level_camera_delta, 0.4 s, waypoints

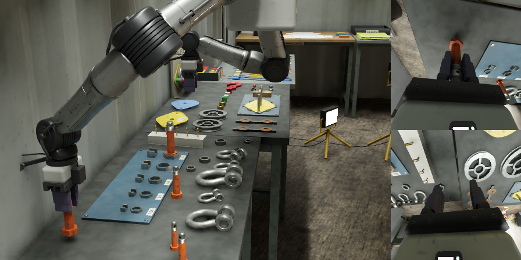R -24 407 1809, 0 100 0, 14 0 99, 54. L -306 501 1026, 0 100 0, 23 0 97, 22. Base. Camera 597, -1 31 95, 100 2 0

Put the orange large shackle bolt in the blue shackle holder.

R500500500 L560480630500493499478
